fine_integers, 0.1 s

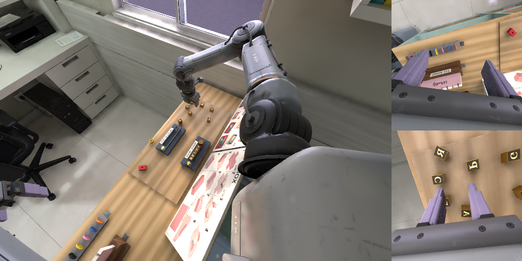R 275 -665 68, -12 -25 -96, -91 42 0, 41. L 641 -34 330, 0 -6 -100, -74 -67 4, 94. Base. Head -81 60. Camera 170 -66 796, 7 -49 -87, -99 -15 0
27469,-66530,6837,15614,-24451,2140,4058,64061,-3408,33021,28257,-12444,338,9400,0,0,0,-14221,10502

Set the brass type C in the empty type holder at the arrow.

28238,-67520,7032,15010,-23909,2698,4179,64043,-3417,33015,28250,-12442,336,9400,-10,2,-1,-14217,10501
